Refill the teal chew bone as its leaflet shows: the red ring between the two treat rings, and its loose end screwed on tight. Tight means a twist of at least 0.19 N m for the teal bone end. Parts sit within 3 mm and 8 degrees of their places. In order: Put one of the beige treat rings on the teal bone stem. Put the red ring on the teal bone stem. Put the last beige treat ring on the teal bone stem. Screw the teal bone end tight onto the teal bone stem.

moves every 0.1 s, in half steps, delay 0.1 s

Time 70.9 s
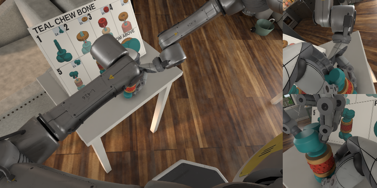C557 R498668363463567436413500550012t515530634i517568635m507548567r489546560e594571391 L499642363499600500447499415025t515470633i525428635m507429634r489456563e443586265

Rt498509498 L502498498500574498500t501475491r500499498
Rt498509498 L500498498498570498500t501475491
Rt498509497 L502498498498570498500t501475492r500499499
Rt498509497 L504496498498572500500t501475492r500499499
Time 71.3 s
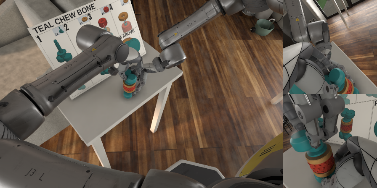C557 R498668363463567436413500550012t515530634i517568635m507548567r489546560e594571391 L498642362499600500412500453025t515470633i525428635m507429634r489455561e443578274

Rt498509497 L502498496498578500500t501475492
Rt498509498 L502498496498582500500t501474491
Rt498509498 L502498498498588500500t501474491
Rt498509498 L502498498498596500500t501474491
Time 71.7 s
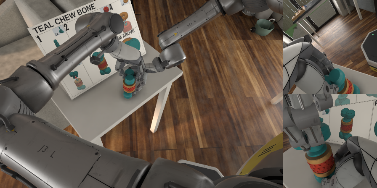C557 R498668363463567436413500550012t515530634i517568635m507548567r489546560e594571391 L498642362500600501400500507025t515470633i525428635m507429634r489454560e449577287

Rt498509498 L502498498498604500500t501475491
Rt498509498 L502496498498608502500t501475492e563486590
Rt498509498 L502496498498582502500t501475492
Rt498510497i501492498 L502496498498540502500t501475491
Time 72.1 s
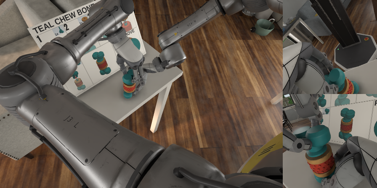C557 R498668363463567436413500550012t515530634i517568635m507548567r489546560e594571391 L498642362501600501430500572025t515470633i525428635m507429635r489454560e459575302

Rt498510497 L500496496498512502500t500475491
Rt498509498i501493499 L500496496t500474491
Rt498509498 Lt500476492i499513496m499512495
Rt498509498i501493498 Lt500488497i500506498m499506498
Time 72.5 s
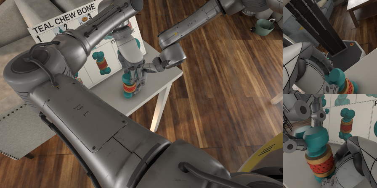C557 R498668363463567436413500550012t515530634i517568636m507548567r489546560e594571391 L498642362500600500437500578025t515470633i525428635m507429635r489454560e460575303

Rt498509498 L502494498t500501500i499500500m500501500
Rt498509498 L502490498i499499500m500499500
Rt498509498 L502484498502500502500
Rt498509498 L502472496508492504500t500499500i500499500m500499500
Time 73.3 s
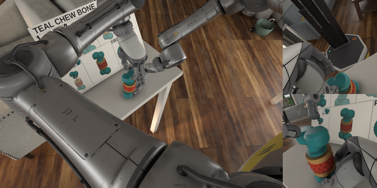C557 R498668364463567436413500550012t515531634i517568635m507548567r489546560e594571391 L499635362494599508420490559035t514475633i525423635m507424635r489454561e451572294

Rt498508498 L502498500507386488500r500501506
Rt498508498 L502500498507384486500r500501505
Rt498508498 L500502500509384488500r500501504
Rt498508498 L500502500509384490500r500501503
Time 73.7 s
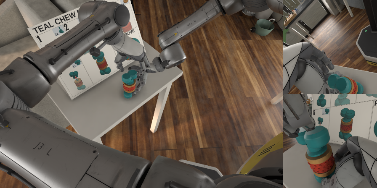C557 R498668364463567436413500550012t515530634i517568635m507548567r489546560e594571391 L499634362493600507402495482045t514480633i526418635m507418635r489456569e442575275

Rt498508498 L502500498511384489500
Rt498508498 L506500498511386489500
Rt498508498 L506500500511386491500e535618456
Rt498508498 L502500502511384491500
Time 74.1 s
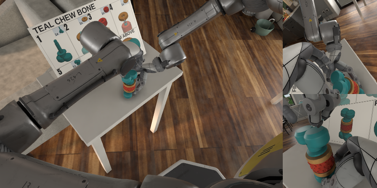C557 R498668363463567436413500550012t515530634i517568635m507548567r489546560e594571391 L499634362495600507446503416046t514480633i526418635m507418635r489457571e443590262

Rt498508498 L500500502510382493500
Rt498508498 L502500502508384492500
Rt498508498 L502500500506384492500
Rt498508498 L500502500498404494500e578564566
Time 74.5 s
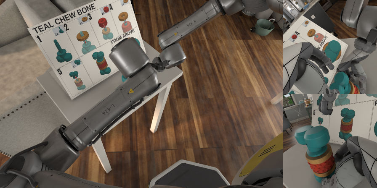C557 R498668363463567436413500550012t515530634i517568635m507548567r489546560e594571391 L498634363497600509526509404046t514480633i526418635m507418635r489457571e459613266

Rt498508498 L500504502486436493500
Rt498508498 L500504502484468493500
Rt498508498 L502502498490488497500
Rt498508498
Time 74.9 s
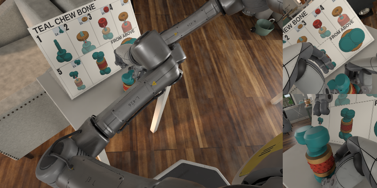C557 R498668363463567435413500550012t515530634i517568635m507548567r489546560e594571391 L498635363501600501562500422046t514480633i526418635m507418635r489457571e467617275

Rt498508498
Rt498508498 L500500500t500501500
Rt498508498 L500510500500498500500t500497500i500503500m500504500
Rt498508498 L500524500500494500500t501496500i500504500m500505500
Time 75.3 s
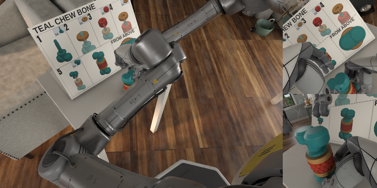C557 R498668363463567435413500550012t515530634i517568635m507548567r489546560e594571391 L498635363500600500563500422046t514480633i526418635m507418635r489457571e467617275

Rt498508498 L500532500500492500500i500504500m500505500
Rt498508498 L500530498500494500500t500497500i500504500m500505500
Rt498508498 L502520498500496500500t500497500i500504500m500505500
Rt498508498 L502508498t500498501i500504500m500505500
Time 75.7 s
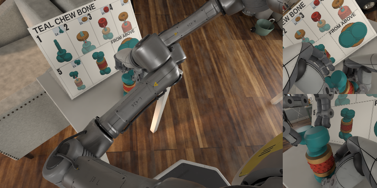C557 R498668363463567435413500550012t515530634i517568635m507548567r489546560e594571391 L498641363500600500566500425035t514476634i526424635m507425635r489457571e469620274

Rt498508498 Lt500497500i500504500m500505500
Rt498508498 Lt500497500i500504500m499500500
Rt498509498 L500498498500502500500t501496500i500504500m500499500
Rt498508498 L500498498500506500500t500501500i500502500
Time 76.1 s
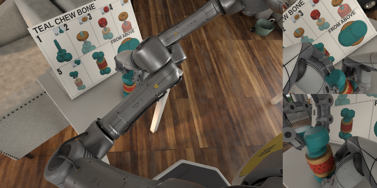C557 R498668363463567436413500550012t515530634i517568635m507548567r489546560e594571391 L498642363500600500567500425029t515474634i526428635m507427635r489457571e469620273

Rt498508498 L502498498500520500500t501491498i499504499m500507498r500500499
Rt498508498 L504500498500540500500t501482495i499509497m499511496r500500497e463474478
Rt498509498 L502500498500566500500t502479494i499510497m499511496
Rt498509498 L502498498500592500500t502477493i499511497m499510496r500500497
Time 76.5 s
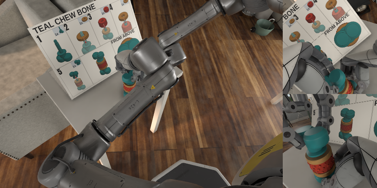C557 R498668363463567436413500550012t515530634i517568635m507548567r489546560e594571391 L498642363500600500550500413026t515472634i526429635m507430635r489457569e462615269

Rt498509498 L502498498500604498500t502475492i498512496m500512495r500500497
Rt498509498 L502498496500608498500t502474491i498513496r500500497
Rt498509498 L502498496500602496500t502474491r500500497
Rt498509498 L502498496500594496500t502474492r500499497
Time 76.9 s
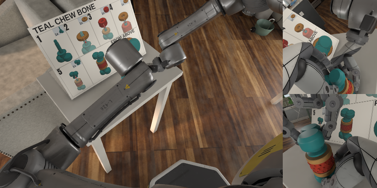C557 R498668363463567436413500550012t515530634i517568635m507548567r489546560e594571391 L499642363498600499479499402025t515471633i525429635m507430635r489457565e448599263

Rt498509498 L500498498500586496500t502475492r500499497
Rt498509498 L500498498500580496500t502475492r500499497
Rt498509497 L502498498500576498500t502475492r500499498
Rt498510497i501492498 L502496498500572498500t502475492
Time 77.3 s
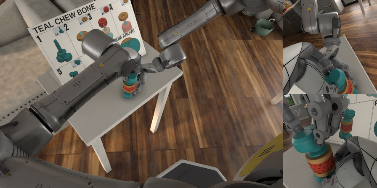C557 R498668363463567436413500550012t515530634i517568635m507548567r489546560e594571391 L499642363499600500427499432025t515471633i525429635m508430635r489455562e443585269

Rt498511497i501490497 L502498496498572498500t502475492r500498499
Rt498509498i501492498 L502498496498572498500t501474492
Rt498508498i501493498 L502498498498576500500t501475492
Rt498509498 L502498498498582500500t501475492
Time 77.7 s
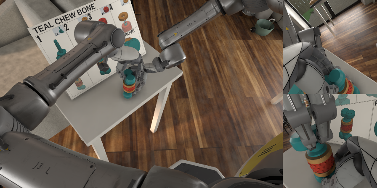C557 R498668363463567436413500550012t515530634i517568635m507548567r489546560e594571391 L499642362500600500403500476025t515471634i525429635m508430635r489453560e446581279

Rt498510498i501492498 L502496498498590500500t501475492
Rt498511497i501490497 L502496498498598500500t501475492
Rt498508498i501493498 L500498498498604500500t501475492e557484591
Rt498508498 L500496498498608502500t501475492
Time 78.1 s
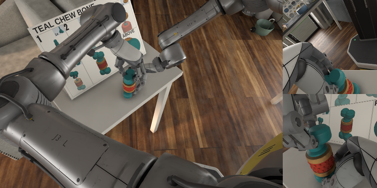C557 R498668363463567436413500550012t515531634i516568635m507548567r489546560e594571391 L498642362500600501409500541025t515471634i525429635m508430635r489453560e455579295

Rt498510497i501491498 L502496498498584502500t501475492
Rt498509498 L502496498498542502500t501475492
Rt498508498i501492498 L502496498t501475492
Rt498510497i501491497 Lt501474491
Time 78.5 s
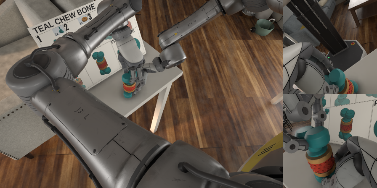C557 R498668364463567435413500550012t515530634i516568635m507548567r489546560e594571391 L498642362500600500437500578025t515471634i525429635m508430635r489453560e460577303

Rt498509498i501493498 Lt501474492
Rt498509498 Lt501475492
Rt498509498 Lt501475492
Rt498509498 L502494496t501475492
Rt498508498 Lt501474492m499512496
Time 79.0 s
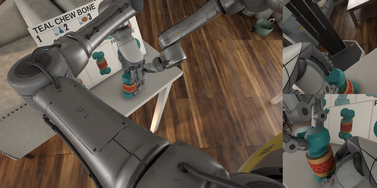C557 R498668364463567435413500550012t515530634i516568635m507548567r489546560e594571391 L498642362500600500437500578025t515471634i525429635m508430635r489453560e460577303

Rt498509497i501492498 Lt501474492
Rt499512497i502490498 Lt501475491
Rt498513496i502488497 Lt501475491
Rt499516496i502485496 Lt500482495i499509498m499509497
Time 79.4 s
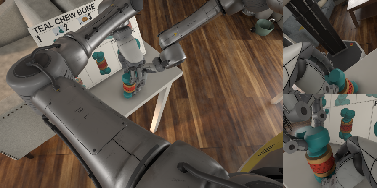C557 R498668364463567436413500550012t515531634i517568635m507548567r489546560e594571391 L498642362500600500437500578025t515471633i525429635m507430635r489453560e460577303

Rt499518495i502484495 L502494498t500495499i500503499m500503499
Rt499519494i502483494 L502492498t500501500i500500499m500499500
Rt499517495i503485495 L502486498502500502500i500499500
Rt499518494i503483494 L502476498506498502500m500499500
Rt498516496i502486496 L502464496512488507500t500499500i500499500m500499500
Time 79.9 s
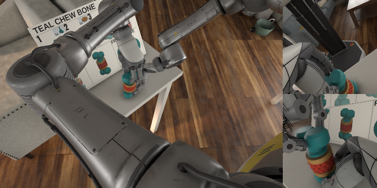C557 R498668364463567436413500550011t515531634i517567635m507548567r489546560e594571391 L498641362499600501437499578030t515474634i526427635m507428636r489453560e459576302

Rt498510498i501492498 L502460494516468507500t500502500i500497500m500497500
Rt498508498i501493498 L502472496514432503500t499506500i500493500m500492500r500502505e455492445
Rt498508498 L502490498508402494500t499508500i500492500m500491500e452508427
Rt498508498 L502498500507388488500r500501506e453520415
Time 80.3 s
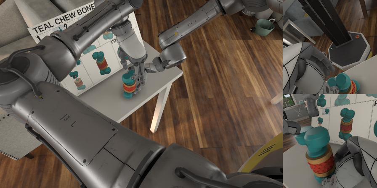C557 R498668364463567436413500550012t515531634i517568635m507548567r489546560e594571391 L499634362493599508415490551038t514477634i526422635m508422636r489455563e450574291

Rt498508498 L502500498507384488500r500501506
Rt498508498 L500500498509384488500r500501505
Rt498510497i501491497 L500500500509384490500
Rt498508498i501493498 L502502500509384490500r500500502
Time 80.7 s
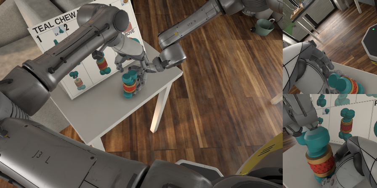C557 R498668364463567436413500550012t515531634i517568635m507548567r489546560e594571391 L498634362493600507404496472047t513481634i526418635m508418636r489456570e442578272

Rt498508498 L504500500511386489500e504576428
Rt498508498 L506500500513386489500
Rt498508498 L504500500511384491500
Rt498508498 L502500500508384492500
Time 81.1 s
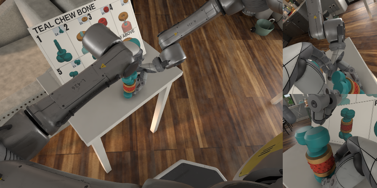C557 R498668363463567436413500550012t515531634i517568635m507548567r489546560e594571391 L499634363495600507456504410047t513481634i526418635m508418636r489456571e446596261

Rt498508498 L502500502508384492500
Rt498508498 L502500502508384492500
Rt498508498 L502500500504392494500
Rt498508498 L502502500492420494500
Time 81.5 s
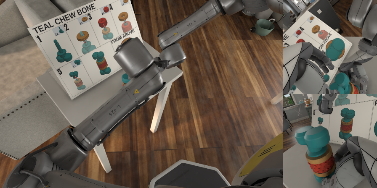C557 R498668363463567436413500550012t515531634i517568635m507548567r489546560e594571391 L498634363497600508536509407047t513481634i526418635m508418636r489456572e463617268

Rt498508498 L502504500484452491500
Rt498508498i501492498 L500504500486480495500
Rt498508498
Rt498508498
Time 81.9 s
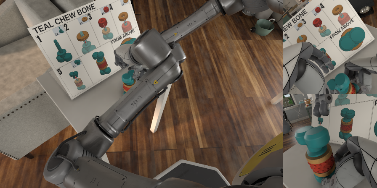C557 R498668363463567435413500550012t515531634i517568635m507548567r489546560e594571391 L498635363501600500563500422047t513481634i526418635m508418636r489456572e469619275

Rt498508498
Rt498508498
Rt498508498
Rt498508498 L500500500
Rt498508498
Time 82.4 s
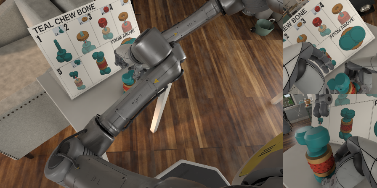C557 R498668363463567435413500550012t515531634i517568635m507548567r489546560e594571391 L498635363500600500562500422047t513481634i526418635m508418636r489456572e469619275

Rt498508498
Rt498508498
Rt498508498
Rt498508498 Lm499501499
Rt498508498 L502510498500496500500t501496500i500503500m499505499
Rt498508498 L502526498500492500500t501495500i500504500m500505500
Rt498508498 L500532498500490500500i500504500
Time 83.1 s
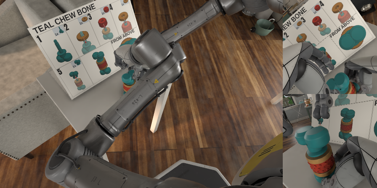C557 R498668363463567436413500550012t515531634i517568635m507548567r489546560e594571391 L498638363500600500564500424041t514478634i526421635m507422635r489456572e470621274

Rt498508498 L500528498t501496500i500504500m500504500
Rt498508498 L502520498i500504500m500505500
Rt498508498 Lt500497500i500504500m500505500
Rt498508498 L502500500502498500500t500497500i500504500m500505500
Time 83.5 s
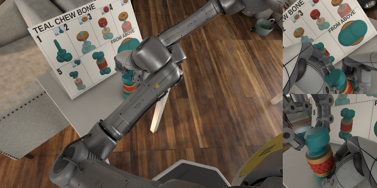C557 R498668363463567436413500550012t515531634i517568635m507548567r489546560e594571391 L498642363500600500567500425032t515474634i526426635m507427635r489456572e471622273

Rt498508498 Lt500497500i500504500m499500500
Rt498508498 L502498498500502500500t500501500i500504500m500499500
Rt498508498 L502498498500506500500i500501500
Rt498508498 L502498498500520500500t501485496i499506498m500508497r500500498
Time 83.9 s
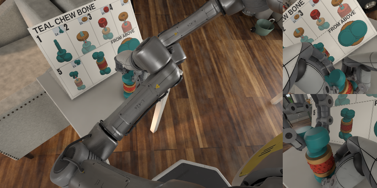C557 R498668363463567436413500550012t515530634i517568635m507548567r489546560e594571391 L498642363500600500566500425030t514475634i526429635m507427635r489456572e471622273

Rt498508498 L502498498500540500500t503470491i498513496m499515494r500500497e461476478
Rt498509498 L500498498500564500500t504462485i498519493m499519492r500500497
Rt498508498 L502498498500586500500t504464486r500500497
Rt498508498 L502498498500598498500t503465486i498520493r500500497
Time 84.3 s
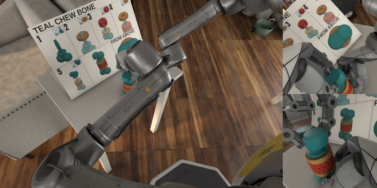C557 R498668364463567436413500550012t515530634i517568635m507548567r489546560e594571391 L498642363499600499529500404025t515470633i526429635m507430634r489456568e461616266

Rt498509498 L502498496500600498500t503465486r500500497
Rt498509498 L502498496500596498500t503464486r500500497
Rt498509498 L502498498500590496500t503464486r500499497
Rt498509498 L500498498500584496500t503464486r500499497
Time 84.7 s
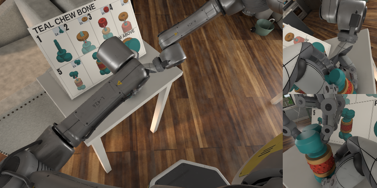C557 R498668363463567436413500550012t515530634i517568635m507548567r489546560e594571391 L499642363498600499461499408025t515471634i526430635m507430634r489456564e448600263

Rt498509498 L500498498500578496500t503464486r500499497
Rt498509498 L502498498500572498500t503464486
Rt498509498 L502498498500568498500t503464486r499499498
Rt498510497i501491497 L502498496498566498500t503464486
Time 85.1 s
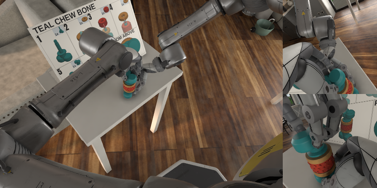C557 R498668363463567436413500550012t515531634i517568635m507548567r489546560e594571391 L499642363499600500420499440025t515471634i526430635m507430635r489455561e444587269

Rt499512497i502489497 L502498496498566498500t503464485r500499499
Rt499514496i502487496 L502498498498568498500t503464485
Rt499516496i502485496 L502498498498572500500t503464486
Rt499518495i502484495 L502498498498576500500t503464486
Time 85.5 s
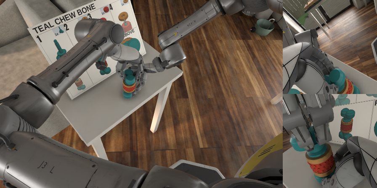C557 R498668363463567436413500550011t515531634i517568635m507548567r489546560e594571391 L499643362499600500401500485024t515470633i526429635m507430635r489454560e447583279

Rt499518494i502483494 L502496498498582500500t503464485
Rt499515495i502485495 L502496498498580500500t503464485
Rt499517495i503484495 L502496498498570500500t503464485
Rt499519495i503483495 L502496498498556500500t503464485
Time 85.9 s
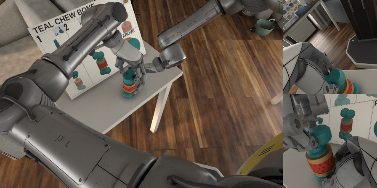C557 R498668364462567436413500550011t515531634i517568635m507548567r489546560e594571391 L498643362500600501407500538025t515470633i526429635m507430635r489454560e453582292

Rt499519495 L502496498498544500500t503464485
Rt499519494 L502496498500534502500t503465485i497520493e522488535
Rt499519494 L500496496500528502500t503465485
Rt499519494 L502496498500518502500t503465486
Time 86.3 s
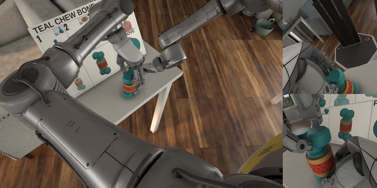C557 R498668364462567436414500551011t515531634i516568635m507548567r489546560e595572391 L498643362500600501420500559024t515470633i525429635m507430635r489454560e457580298

Rt499519494 L502496498498510500500t503465486
Rt499519494 Lt503465486
Rt499519494 Lt503465486
Rt499519494 Lt503465486
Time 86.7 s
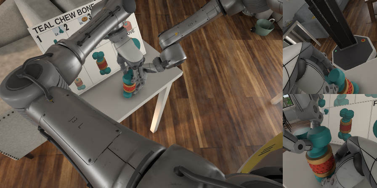C557 R498668364462567436414500551012t515531634i516568635m507548567r489546560e595572391 L498643362500600500421500562024t515470633i525429635m507431635r489454560e458580299

Rt499519494 Lt503465486
Rt499519494 Lt503465486
Rt499519494 L502494496t503465486
Rt499519494 Lt502465486
Rt499519494 Lt502465486
Rt499519494 Lt502465486
Rt499519494 Lt502465486
Rt499514496i502488496 L502494498500502500500t501474491i498515495m499512495
Rt500504499i501496499 L502494498500492500500t500492498i500504499m500504499
